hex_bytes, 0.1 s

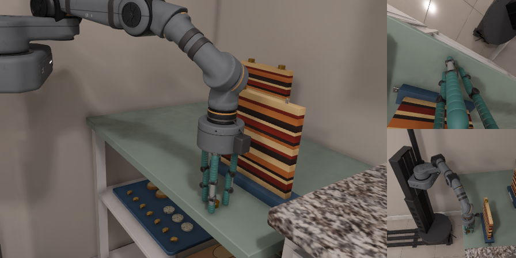R 72 426 702, 0 100 0, -97 0 -26, 42. Base. Camera 442, 2 34 94, 100 -5 0

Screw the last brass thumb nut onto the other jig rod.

800800800800800800DCB800800800
